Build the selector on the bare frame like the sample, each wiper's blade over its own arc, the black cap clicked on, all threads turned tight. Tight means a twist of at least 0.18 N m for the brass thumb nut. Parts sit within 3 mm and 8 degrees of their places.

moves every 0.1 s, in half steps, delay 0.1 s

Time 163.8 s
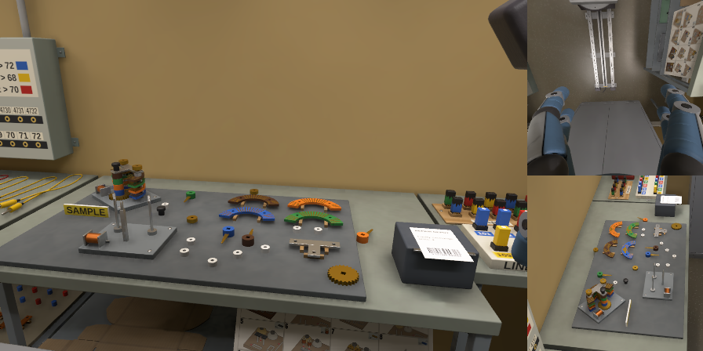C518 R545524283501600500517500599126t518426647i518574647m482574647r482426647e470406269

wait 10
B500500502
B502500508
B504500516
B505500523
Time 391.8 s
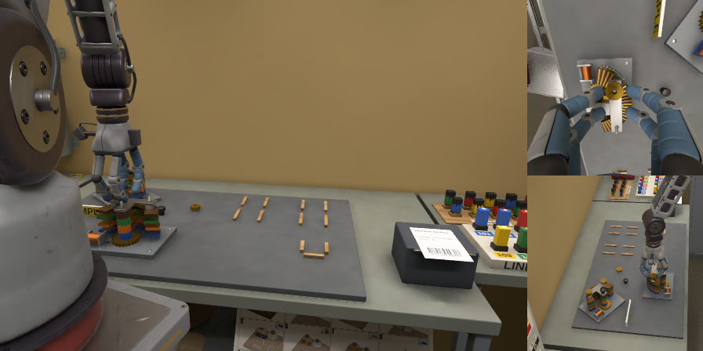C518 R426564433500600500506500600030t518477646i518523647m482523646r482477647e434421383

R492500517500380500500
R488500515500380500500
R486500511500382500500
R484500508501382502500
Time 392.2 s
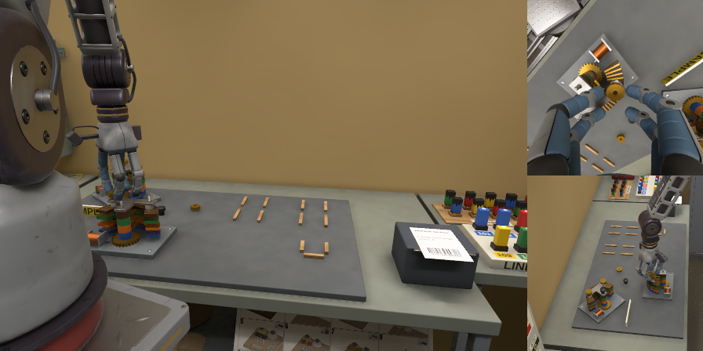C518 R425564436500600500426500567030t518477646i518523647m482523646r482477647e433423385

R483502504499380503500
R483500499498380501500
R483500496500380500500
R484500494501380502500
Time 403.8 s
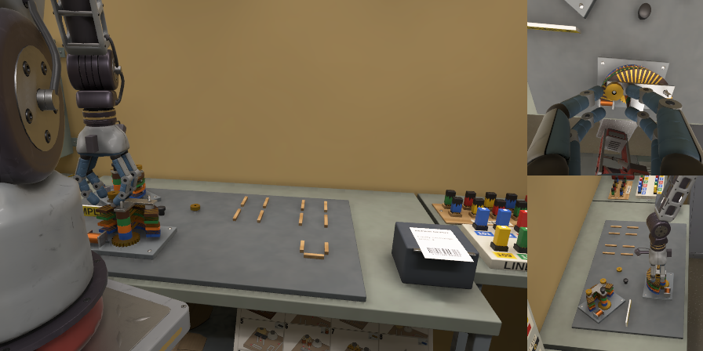C518 R422564428500600500600500506031t518476646i518523647m482523646r482477646e431420381

R515500509501382502500
R511500514498380501500
R510500515498380501500
R506500517500380500500
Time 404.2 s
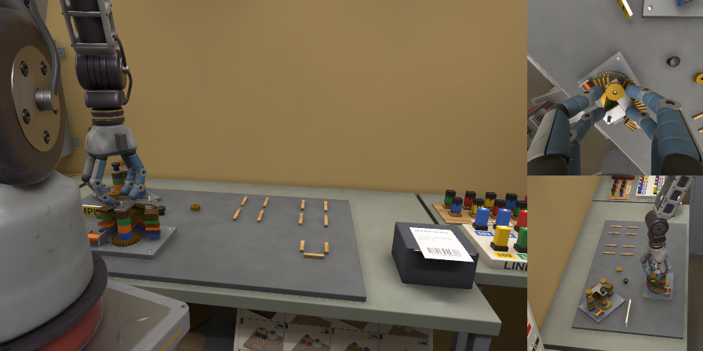C518 R426564431500600500549500587031t518476646i518523647m482523647r482477646e434421383

R502500518501380502500
R497502518501380502500
R495500518500382500500
R491500515500380500500
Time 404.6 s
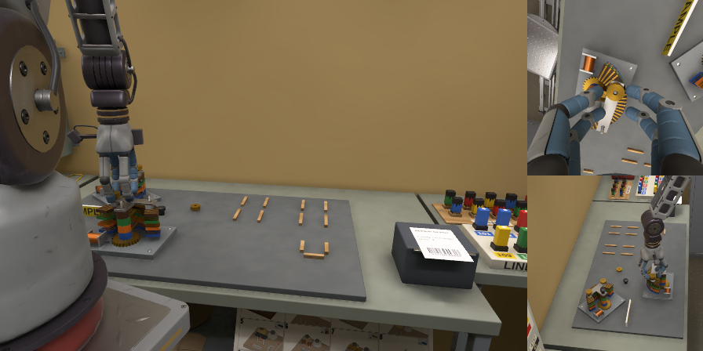C518 R426564434500600500473500596031t518476646i518523647m482523647r482477646e434422384

R487500513498380501500
R485500510498382501500
R483500506501382502500
R482500502501380502500
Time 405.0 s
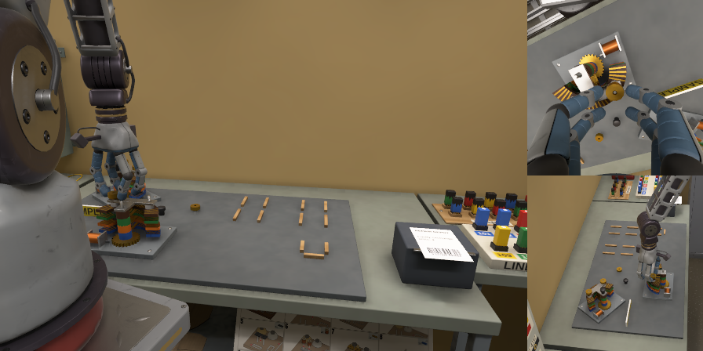C518 R424564437500600500408500539031t518476646i518523647m482523647r482477646e432424385

R482500497500380500500
R484500494500380500500
R486500490500380500500
R487500487498382501500
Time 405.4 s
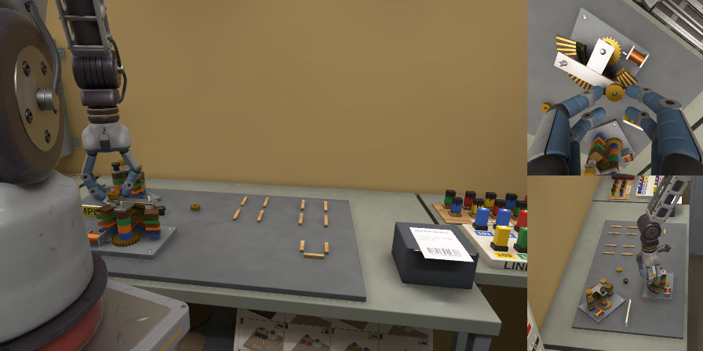C518 R420564437500600500412500452031t518476646i518523647m482523647r482477646e430424385

R490500485498382501500t500503500i500496500m500496500r500503500
R494500483501380502500t500505500i500495500m500495500r500504500
R497500488501412502500i500495500m500495500r500504500
R498500494500460500500t500505500i500495500m500495500r500504500
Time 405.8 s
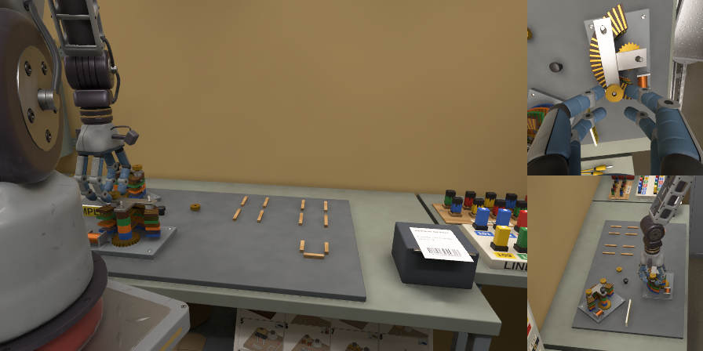C518 R418564434500600500483500402025t518479646i518520647m482520647r482479646e429423384

Rt500501500i500499500m500499500r500501500
Rt500504498i500494497m500495498r500505498
Rt500508497i500489496m500491497r500509497
R502500506500532500500t500510497i500486495m500489496r500511496
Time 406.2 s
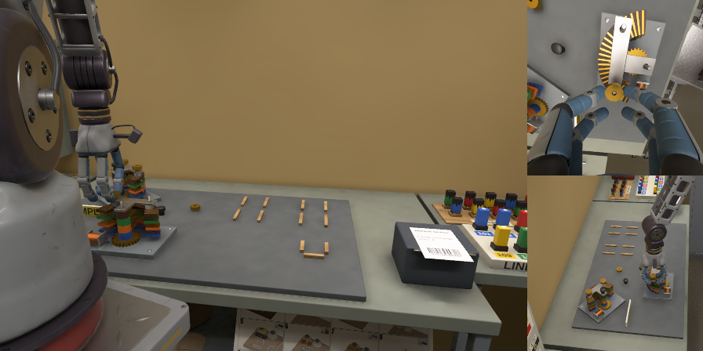C518 R417564433500600500500500400021t518481646i518518646m482515646r482484645e429422383

R503500512500580500500t500509497
R505500516500610500500t500510497i500486495m500495498r500505498
R510500515500618500500
R513500513500618500500
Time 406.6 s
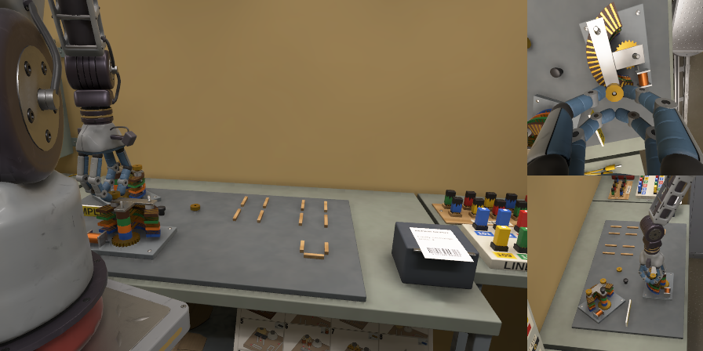C518 R418564435500600500443500418019t518482646i518517646m482507643r482492642e430423385

R514500510499620498500
R516500506499620498500
R518500503499620498500
R519500500502620499500
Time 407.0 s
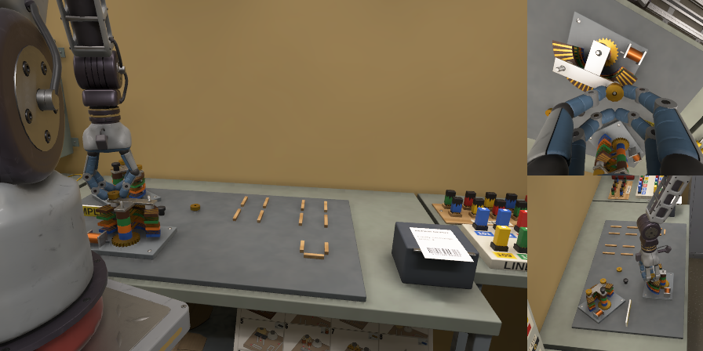C518 R422564437500600500400500493019t518482647i518518646m482506643r482492642e432424386

R518500495502618499500
R515498490500618500500
R513500487499620498500
R512500485499620498500
